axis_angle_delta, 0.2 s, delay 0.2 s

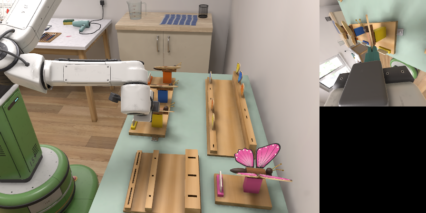R 572 -170 126, 9 76 -64, -7 -64 -77, 2. Base. Camera 630 -910 638, -2 83 -56, 100 2 -2

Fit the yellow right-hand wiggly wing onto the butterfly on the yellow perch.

position: 0.0 0.3 -0.5; rotation: 0.90 -0.23 -0.38 2.8; gripper: 0.0
base: 0.0 0.0 0.0
